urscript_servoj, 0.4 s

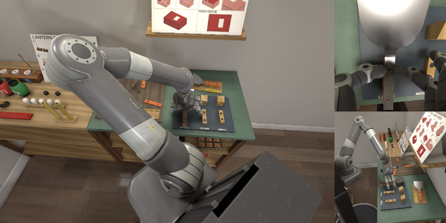R joints -25 50 -79 139 61 49 14, 321 -294 54, 3 -22 -98, -70 -71 14, 14, tips 0 -20 158, 30 89 178, 0 17 161, -30 89 178. Torso joints 733. Base. Head -40 56. Camera -5 111 770, 43 -36 -83, -64 -77 0
servoj([-0.4407, 0.8666, -1.3728, 2.4321, 1.0699, 0.8582, 0.2445])
rq_move(232)
set_thumb([0.000, -0.020, 0.158])
set_index([0.030, 0.089, 0.178])
set_middle([0.000, 0.017, 0.161])
set_ring([-0.030, 0.089, 0.178])
set_torso([0.733])
set_base([0.000, 0.000, 0.0000])
set_head([-0.6903, 0.9735])

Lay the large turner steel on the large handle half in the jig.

servoj([-0.4294, 0.8568, -1.3627, 2.4299, 1.0797, 0.8479, 0.2112])
rq_move(255)
set_thumb([0.000, -0.010, 0.152])
set_index([0.030, 0.094, 0.177])
set_middle([0.000, 0.002, 0.153])
set_ring([-0.030, 0.094, 0.177])
set_base([0.000, 0.000, 0.0001])
